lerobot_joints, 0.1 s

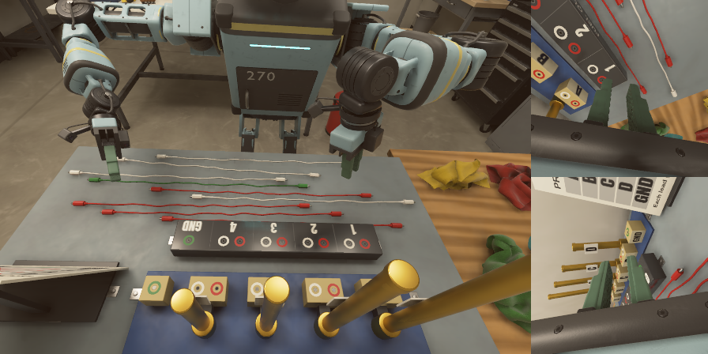R joints 64 95 -63 122 -48 -7 26, 508 -385 158, 87 40 -28, -14 -35 -93, 20. L joints 126 29 -90 96 -88 102 -68, 516 156 214, 9 18 -98, -72 69 6, 20. Torso joints 436. Base. Camera 869 -48 593, -64 3 -76, -1 100 5
{"right_j1.pos": 63.8, "right_j2.pos": 94.7, "right_j3.pos": -63.0, "right_j4.pos": 122.3, "right_j5.pos": -48.2, "right_j6.pos": -7.0, "right_j7.pos": 25.6, "right_grip.pos": 18, "left_j1.pos": 125.6, "left_j2.pos": 29.3, "left_j3.pos": -89.9, "left_j4.pos": 96.3, "left_j5.pos": -87.6, "left_j6.pos": 102.5, "left_j7.pos": -67.9, "left_grip.pos": 18, "t1.pos": 435.9, "forward.pos": 0.0, "left.pos": 0.0, "turn_left.pos": 0.0}

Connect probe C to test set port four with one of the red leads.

{"right_j1.pos": 68.7, "right_j2.pos": 93.6, "right_j3.pos": -67.0, "right_j4.pos": 121.2, "right_j5.pos": -57.6, "right_j6.pos": -4.5, "right_j7.pos": 33.0, "right_grip.pos": 18, "left_j1.pos": 125.5, "left_j2.pos": 29.6, "left_j3.pos": -90.2, "left_j4.pos": 96.5, "left_j5.pos": -88.0, "left_j6.pos": 102.6, "left_j7.pos": -67.3, "left_grip.pos": 18, "t1.pos": 436.0, "forward.pos": 0.0, "left.pos": 0.0, "turn_left.pos": 0.0}
